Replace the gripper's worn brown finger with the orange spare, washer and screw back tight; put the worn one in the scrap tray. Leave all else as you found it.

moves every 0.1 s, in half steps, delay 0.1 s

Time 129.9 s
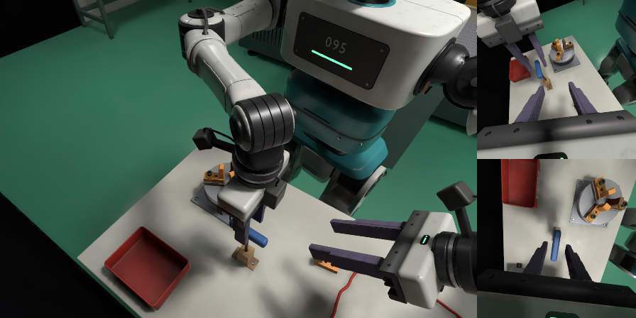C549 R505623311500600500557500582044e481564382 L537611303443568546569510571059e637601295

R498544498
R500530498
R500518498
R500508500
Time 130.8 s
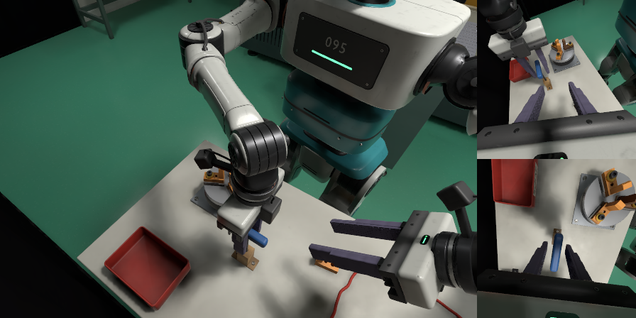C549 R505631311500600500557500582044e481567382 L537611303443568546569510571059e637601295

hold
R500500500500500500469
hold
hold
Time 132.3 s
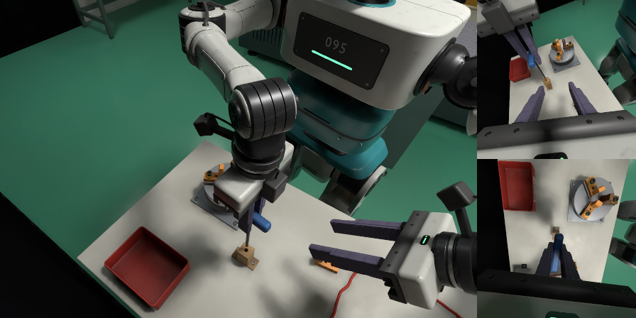C549 R505611313500600500570500571017e481557384 L537611303443568546569510571059e637601295

R495436562500546500500e458460542
R495446581502548500500e449454558
R495458591502548498500e449450566
R494466597503548497500e450456574
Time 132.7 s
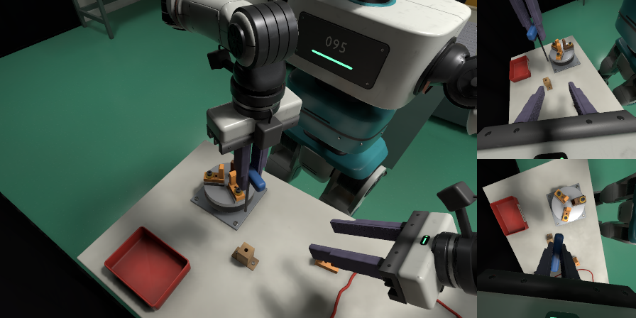C549 R504599330499600499591501542017e470547396 L537611303443568546569510571059e638601295

R495476601503548497500e453468575
R495490603502548500500
R494502597502544500500
R496512587504536499500
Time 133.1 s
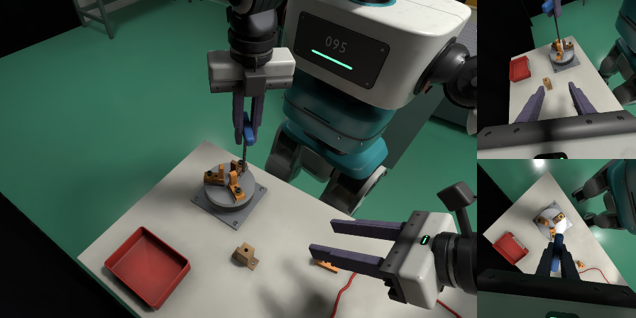C549 R503596349499600498599501511017e462542409 L537611303443568546569510571059e638601295

R496526568504526499500
R498538549502518500500 L500500500
R498542531
R499536515
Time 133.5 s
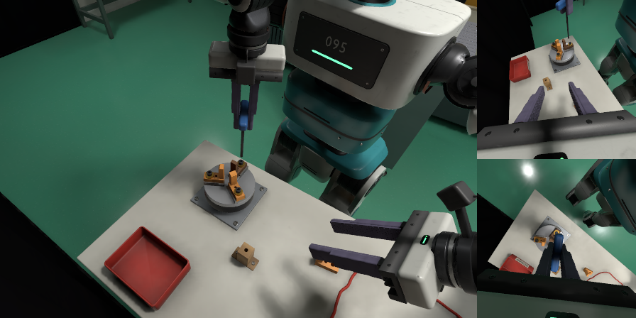C549 R502602363499600500600501493017e456544421 L537611303443568546569510571059e638601295

R501524506
R500512502
R500506500
hold
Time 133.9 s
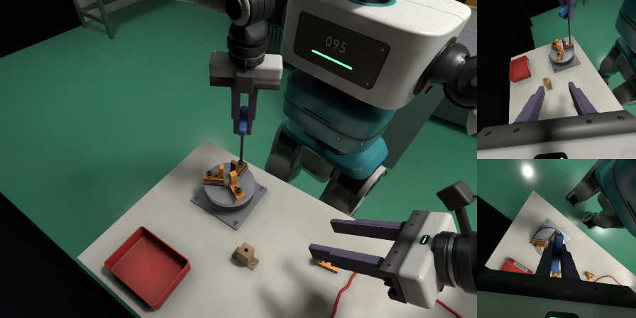C549 R502607365500600500600500493017e455547422 L537611303443568546569510571059e638601295

R500500500
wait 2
R500502500
R500504500
R500508500
R500508500
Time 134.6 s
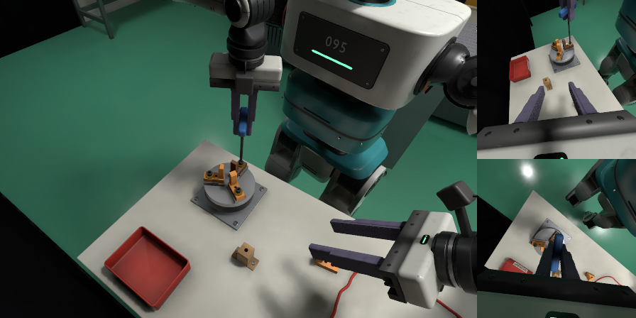C549 R502607365500600500600500493017e454547422 L537611303443568546569510571059e638601295

R500506500
R500506500
hold
hold
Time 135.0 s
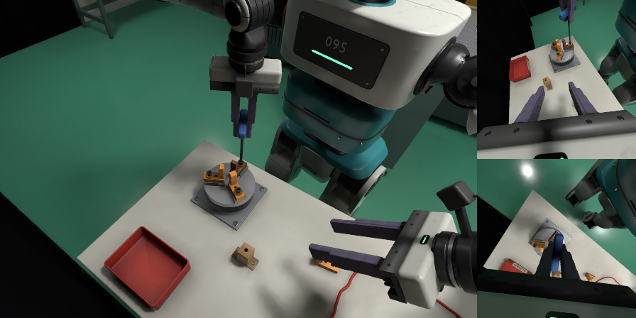C549 R502609365500600500600500493017e454548422 L537611303443568546569510571059e638601295

R500500500500460500500
R500500500500418500500
R500500500502404500500e495516497
R500500500502402500500
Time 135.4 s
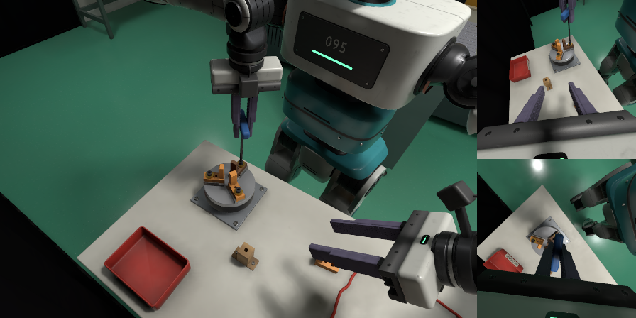C549 R502609364500600500597500523017e454550421 L537611303443568546569510571059e638601295

R500500500500404500500
R500500500500404498500
R500500500500404498500
R500500500500404500500
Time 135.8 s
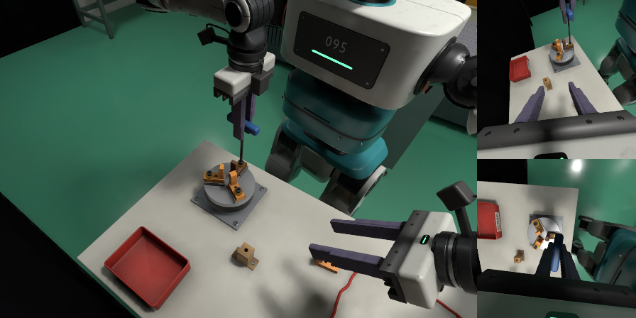C549 R502609364500600500547500588017e453555420 L537611303443568546569510571059e638601295

R500500500500402500500e499514496
R500500500500402500500e500496502
R500500500500404500500e501488504
R502500500500404500500
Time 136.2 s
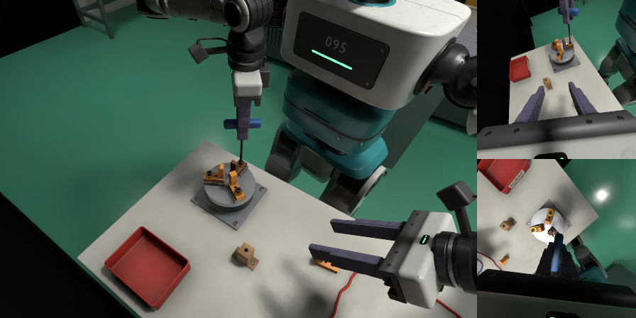C549 R502609364500600500475500597017e453555420 L537611303443568546569510571059e637601295

R502500500502404500500
R502500500502404500500e500496500
R500500500500404498500e500486508
R500500500500404498500
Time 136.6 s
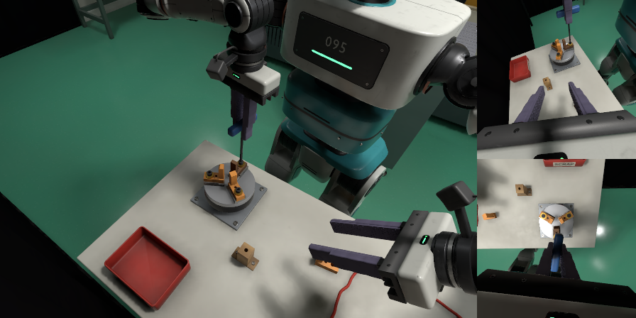C549 R502609364500600500421500562017e453556419 L537611303443568546569510571059e638601295

R502500500500404500500
R502500500500412500500
R502494500500460500500e500492502
R500488500500516500500e502462512
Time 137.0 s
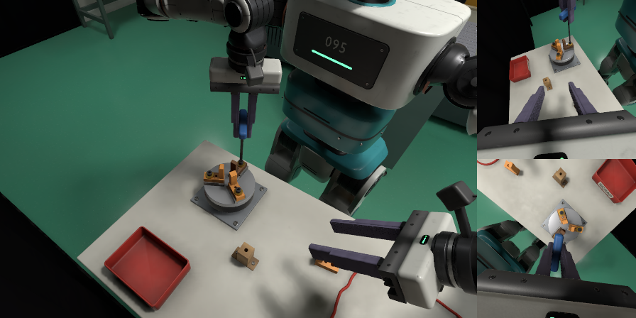C549 R502609364500600500400500492017e453556419 L537611303443568546569510571059e637601295

R500486500500564498500e503458516
R500494500500596498500e502472512
R498500500500606500500
R500500500500606500500
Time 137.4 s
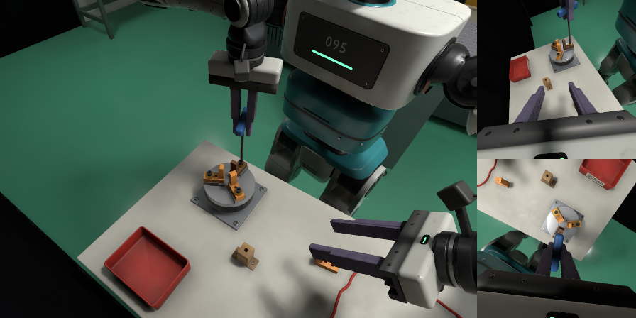C549 R502607364500600500406500535017e454550421 L537611303443568546569510571059e637601295

R500500500500608500500e506476507
R500500500500608500500
R500498500500608498500
R500500500500608498500e506474509
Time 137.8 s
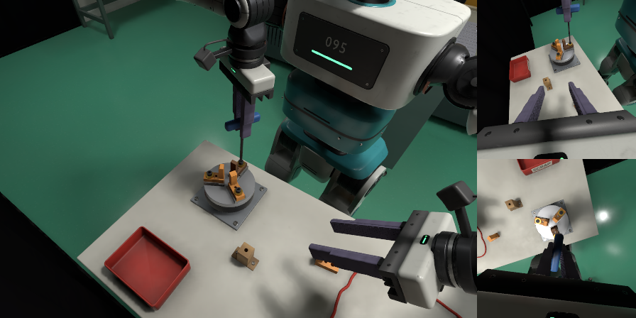C549 R502607364500600500472500596017e455545423 L537611303443568546569510571059e637601295

R500500502500608500500
R500498502500608500500
R500500500500606500500e505488503
R500500500500606500500
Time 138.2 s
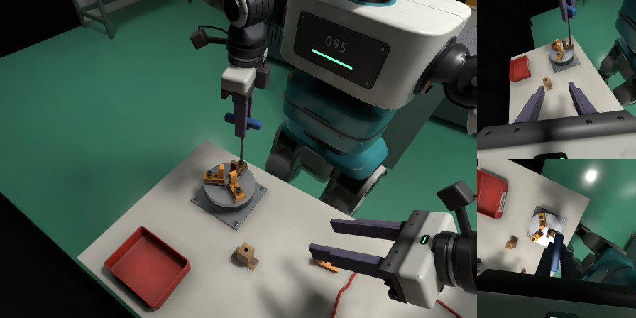C549 R502607364500600500552500585017e456540424 L537611303443568546569510571059e638601295

R500500500500608500500
R500498500500608500500
R500500500500608500500e512470508
R500500502500608500500
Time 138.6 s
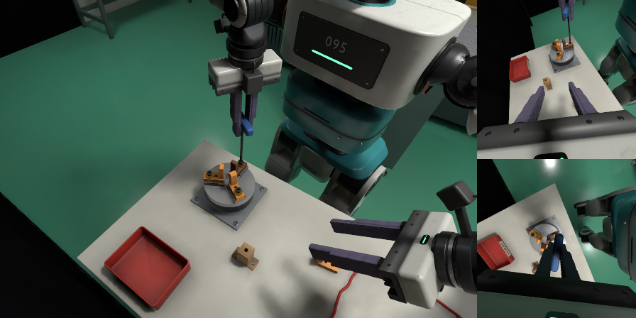C549 R502607364500600500598500519017e458535425 L537611303443568546569510571059e638601295

R502500500500608500500
R502500500500608500500
R500498500500608500500e520466508
R500498500500600500500
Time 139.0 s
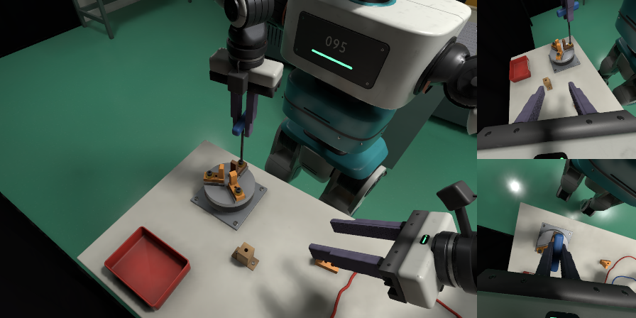C549 R502607364500600500586500448017e461530426 L537611303443568546569510571059e638601295

R500498500500562500500
hold
hold
R500500500500500500500
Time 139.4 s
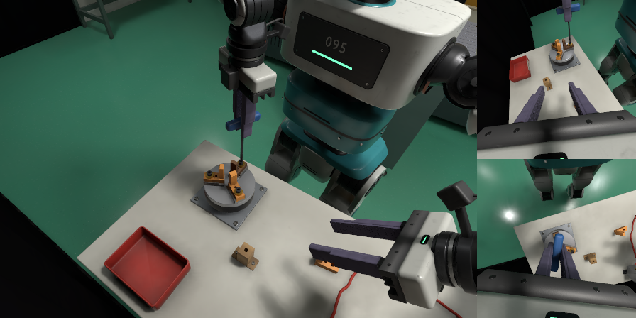C549 R502607364500600500551500414017e463526427 L537611303443568546569510571059e637601295

hold
R500502500
R500508500
R500512500500494500500
R500508500500456500500
R500504500500418500500
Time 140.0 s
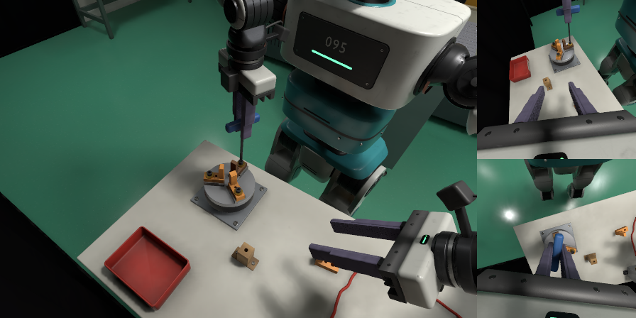C549 R502608364500600500553500415017e463526427 L537611303443568546569510571059e637601295

R500502500500402498500
R500500500500398498500e485526497
R500500500500398498500
R500500500500400500500
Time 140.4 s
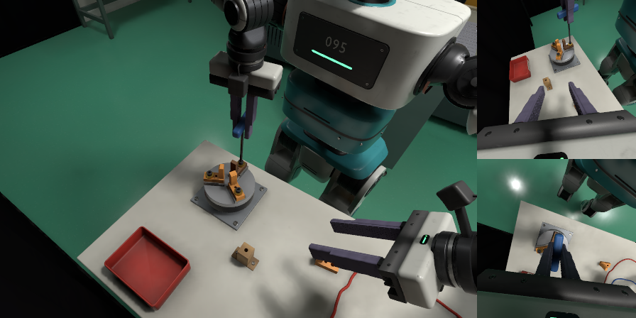C549 R502609364500600500595500470017e460532426 L537611303443568546569510571059e638601295

R500500500500400500500
R500500500500398498500
R500500500500398498500e491522498
R500500500500398500500
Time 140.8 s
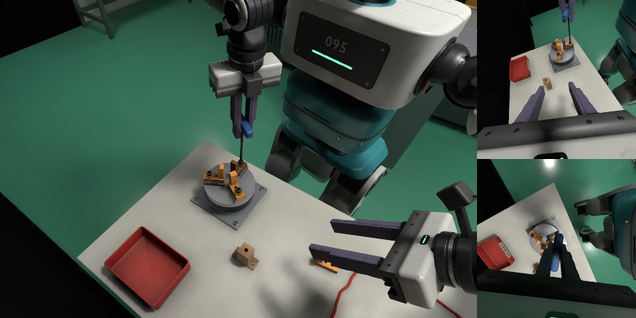C549 R502609364500600500589500546017e457539425 L537611303443568546569510571059e638601295

R502500500500398500500
R500500500500398500500
R500500500500400500500e494522493
R500502500500400500500
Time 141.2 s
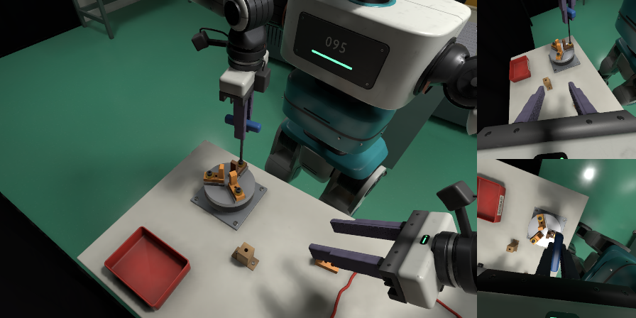C549 R502608364500600500521500598017e455545423 L537611303443568546569510571059e637601295

R500502498502398500500
R500500498502398500500e496518493
R500500500500398500500
R502500500498398500500
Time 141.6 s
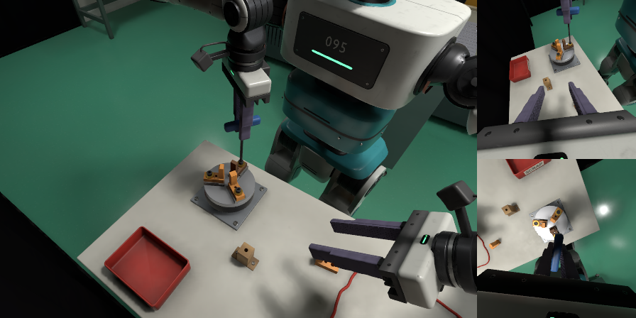C549 R502608364500600500454500589017e454548422 L537611303443568546569510571059e638601295

R500500500500398500500e497514497
R500500500500398500500
R500500500500400500500
R502500500500410500500
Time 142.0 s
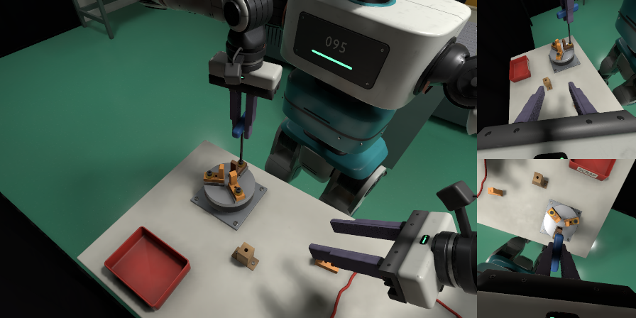C549 R502608364500600500405500530017e453552421 L537611303443568546569510571059e638601295

R500494500500458500500
R500488500500516500500
R500488500500564500500
R500496500500594500500e504476507
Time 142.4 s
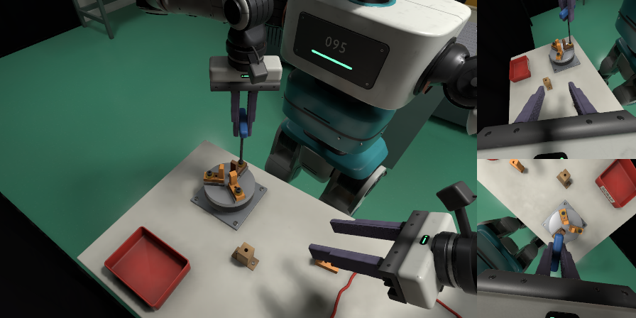C549 R502607364500600500400500500017e453554420 L537611303443568546569510571059e638601295

R500500500500606500500
R500500500500608498500
R500500500500608498500e502476512
R500498500500606500500
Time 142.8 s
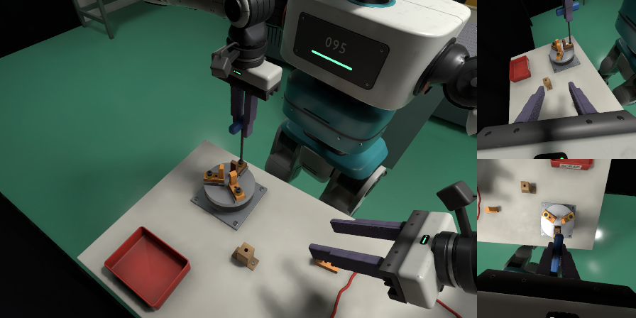C549 R502607364500600500428500570017e454549421 L537611303443568546569510571059e637601295

R500498502500606500500
R500500500500608500500
R500500500500608500500e508474507
R502500500500608500500
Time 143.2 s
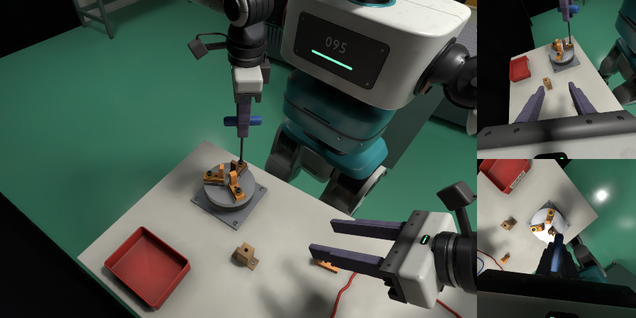C549 R502607364500600500503500600017e455544423 L537611303443568546569510571059e637601295

R500500500500608500500
R500500500500608498500e508474510
R500498500500608498500
R500498502500608500500
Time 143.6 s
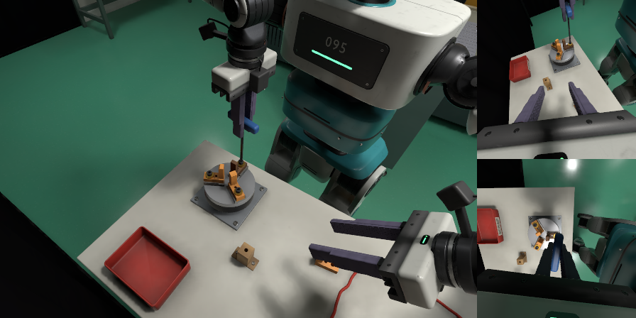C549 R502607364500600500576500565017e457538425 L537611303443568546569510571059e637601295

R500500502500608502500
R500500500500608500500e515468505
R500500500500608500500
R500500500500608500500
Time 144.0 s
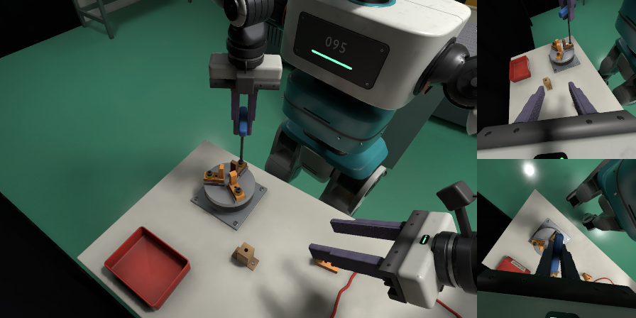C549 R502607364500600500597500477017e460530426 L537611303443568546569510571059e638601295

R500500500500606500500
R500500500500600500500e522468506
R500506500500562500500
R500510500500520500500
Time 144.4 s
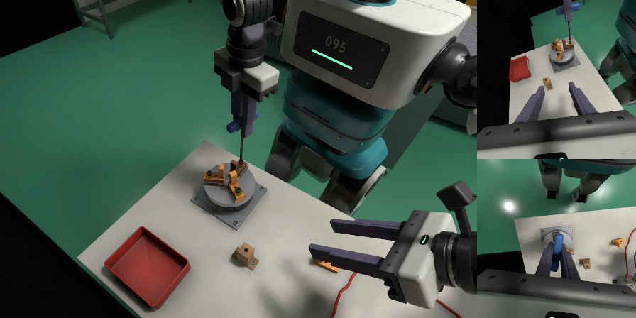C549 R502607364500600500559500419017e463525427 L537611303443568546569510571059e638601295

R500508500
hold
R500500500500500500500
hold
R500500500500494500500
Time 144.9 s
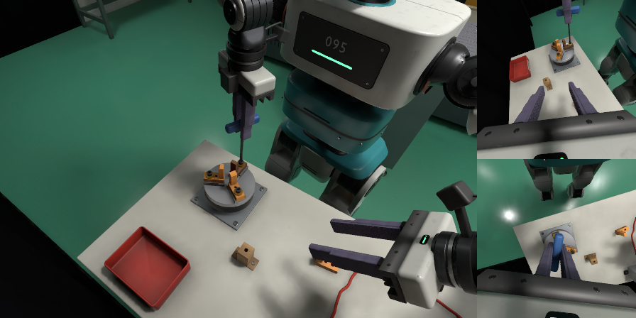C549 R502608364500600500551500414017e464525427 L537611303443568546569510571059e638601295

R500500500500456500500
R500500500500418500500
R500500500500402500500
R500500500500398498500
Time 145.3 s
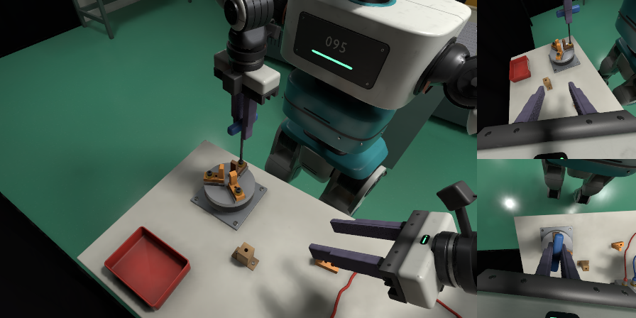C549 R502608364500600500576500436017e462528427 L537611303443568546569510571059e638601295

R500500500500398498500e487526497
R500500500500400500500
R500500500500400500500
R500500500500398500500
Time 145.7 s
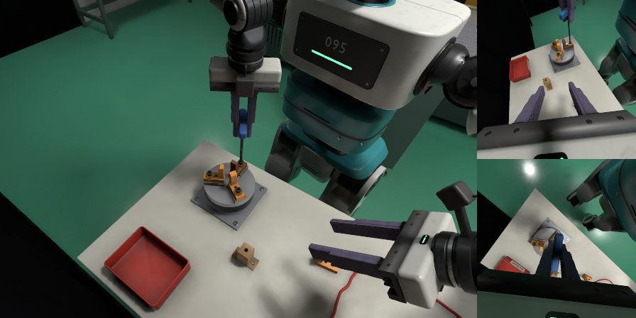C549 R502608364500600500600500508017e459534425 L537611303443568545569510571059e637601295

R500500500500398498500
R500500500500398498500e491520498
R500500500500398500500
R502500500500400500500
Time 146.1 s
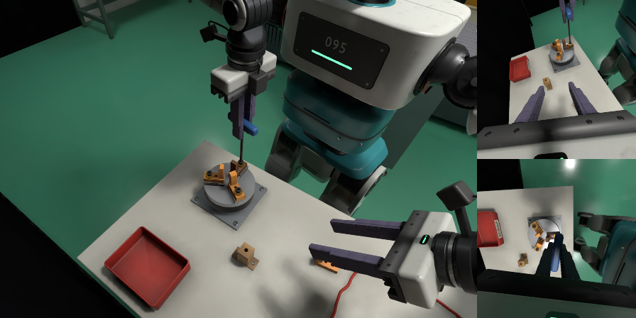C549 R502608364500600500565500576017e456540424 L537611303443568546569510571059e637601295

R502500500500400500500
R500500500500398500500
R500500500500398498500e495518497
R500500500500398498500
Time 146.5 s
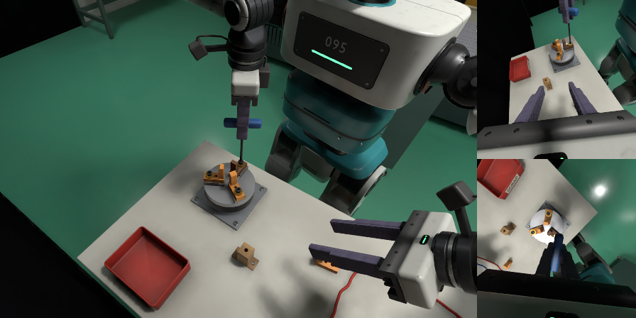C549 R502608364500600500492500600017e455545423 L537611303443568546569510571059e638601295

R502500500500398500500
R502500500500398500500
R502500500500398500500
R502500500500398500500e497518495
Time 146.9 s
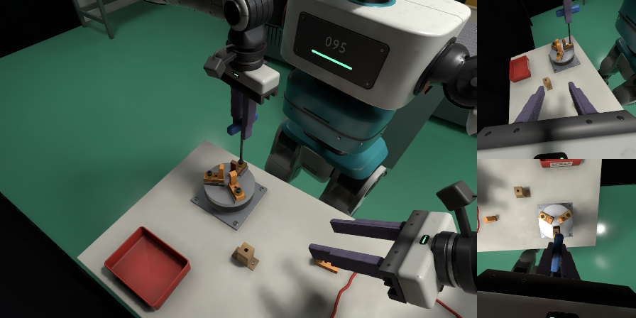C549 R502608364500600500424500565017e454550421 L537611303443568546569510571059e637601295

R502500500500398500500
R500500500500410498500
R500494500500460498500
R500488500500516500500e503484503
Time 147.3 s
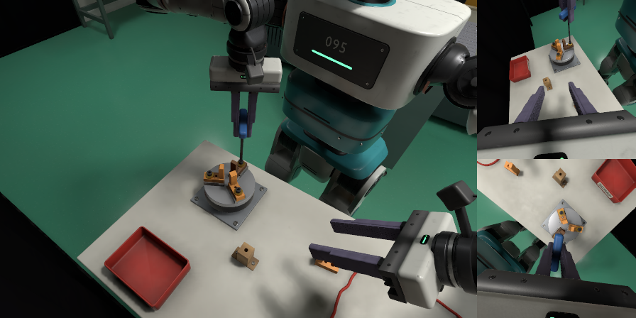C549 R502608364500600500400500492017e453554420 L537611303443568546569510571059e638601295

R502488500500564500500e503476505
R500496500500594500500e503478505
R498500500500606500500
R500500500500608498500
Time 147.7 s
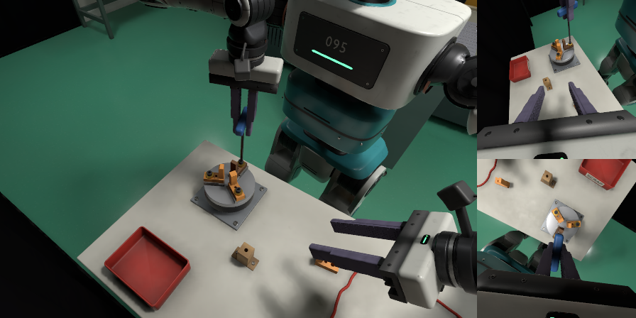C549 R502606364500600500406500535017e454550421 L537611303443568546569510571059e638601295

R500498500500606498500e504478509
R500500500500606500500
R500500500500608500500
R500500500500608500500e508474507
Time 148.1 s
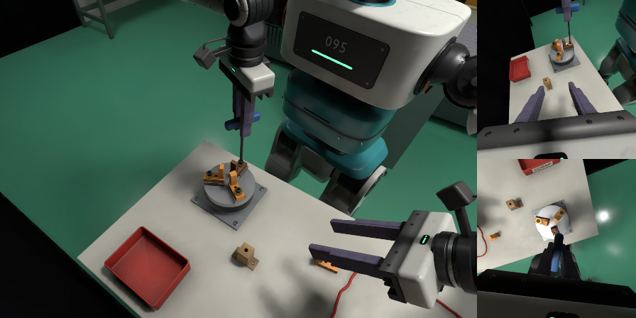C549 R502607364500600500472500596017e455545423 L537611303443568546569510571059e638601295

R500498502500608498500
R500498502500608498500
R500500500500608500500e509472506
R500500500500608500500
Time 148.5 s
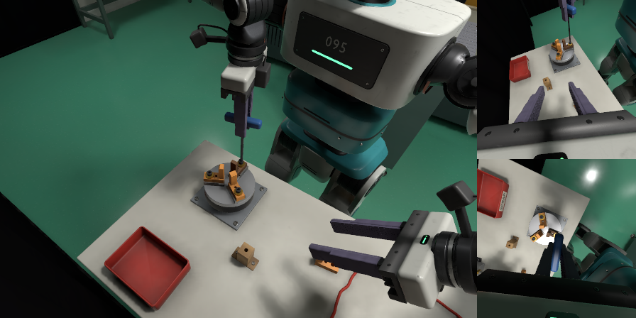C549 R502607364500600500552500585017e457539424 L537611303443568546569510571059e638601295

R500500500500608500500
R500500500500608500500e514470507
R500498500500608500500
R500498500500608500500
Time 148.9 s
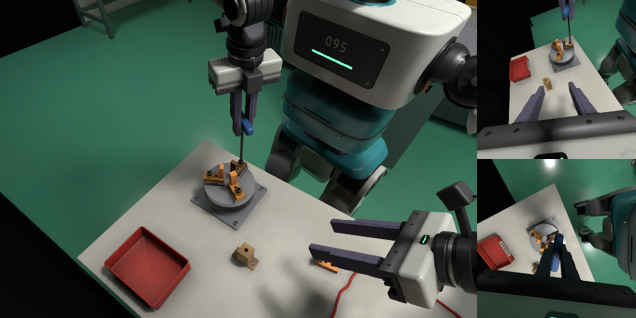C549 R502607364500600500598500518017e459532426 L537611303443568546569510571059e637601295

R500500500500608500500e516470507
R500500500500606500500
R502498500500606500500
R502500500500600500500e522468506
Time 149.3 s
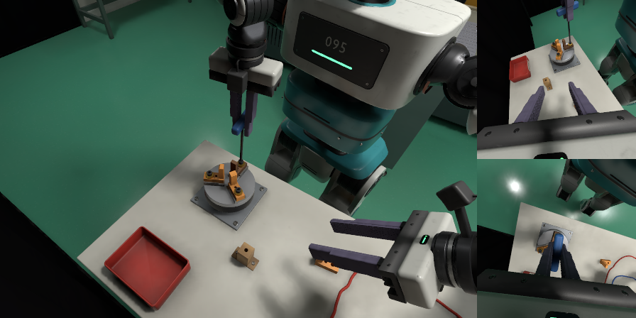C549 R502607364500600500586500448017e462528427 L537611303443568546569510571059e637601295

R500506500500562500500
R500512500500522500500
R500510500
hold
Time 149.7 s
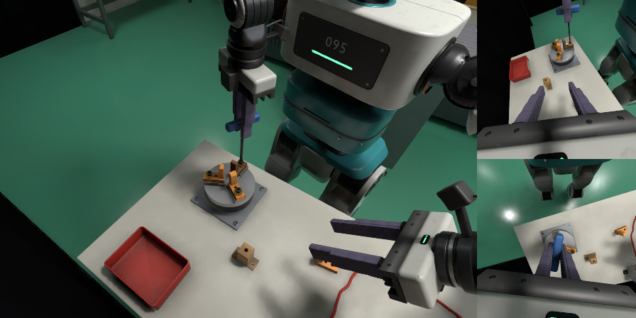C549 R502608364500600500551500414017e465523427 L537611303443568546569510571059e637601295

hold
R500500500500456498500
R500500500500412498500
R500500500500398498500
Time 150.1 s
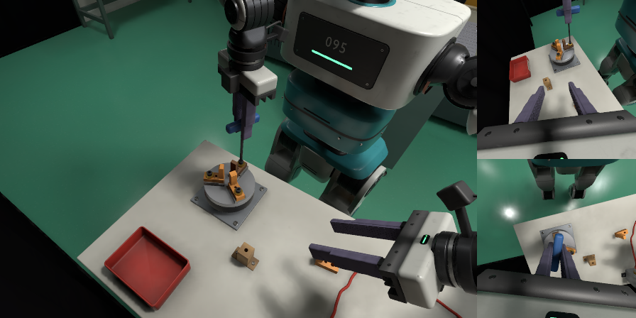C549 R502608364500600500563500422017e464525427 L537611303443568546569510571059e637601295

R500500500500398500500e485526495
R500500500500400500500
R500500500500400500500
R500500500500398498500
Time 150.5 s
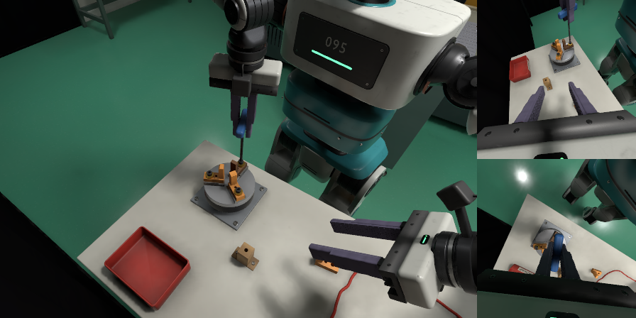C549 R502608364500600500599500489017e460531426 L537611303443568546569510571059e637601295

R500500500500398498500e489524496
R500500500500398500500
R500500500500400500500
R500500500500400500500
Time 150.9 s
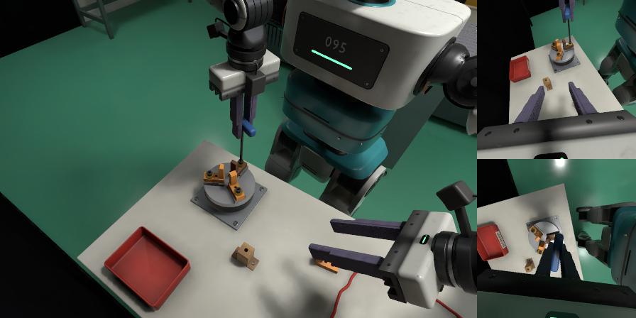C549 R502608364500600500578500563017e457537425 L537611303443568545569510571059e637601295

R500500500500398498500e493522495
R500500500500398500500
R502500500500398500500
R502500500500398500500
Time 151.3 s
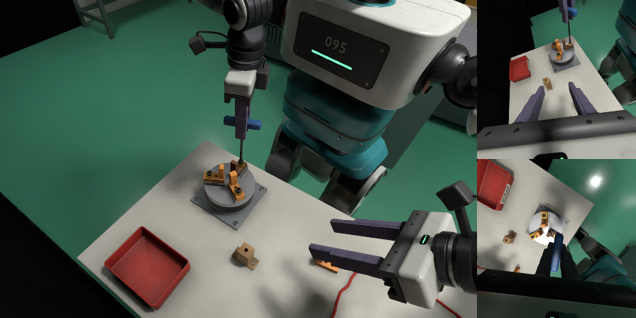C549 R502608364500600500502500600017e455544423 L537611303443568546569510571059e637601295

R500500500500400500500e496520493
R500500500500400498500
R500500500500398500500
R502500500500398500500e498516492
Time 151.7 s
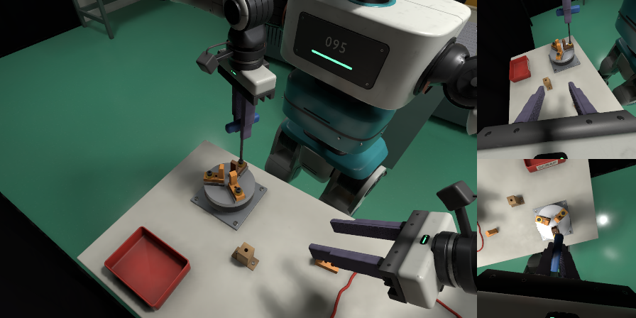C549 R502608364500600500431501572017e454549422 L537611303443568546569510571059e637601295

R502500500502398500500
R502500500500398500500
R502500500500408500500
R500494500500458498500
